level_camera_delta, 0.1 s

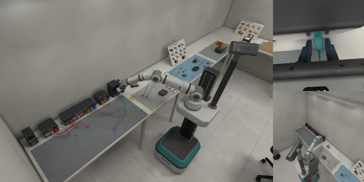R -129 1371 1507, -30 90 30, 70 0 71, 29. Base. Camera 1419, 4 66 75, 100 -6 0

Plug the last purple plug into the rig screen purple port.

R503484496500500500500 B500500500
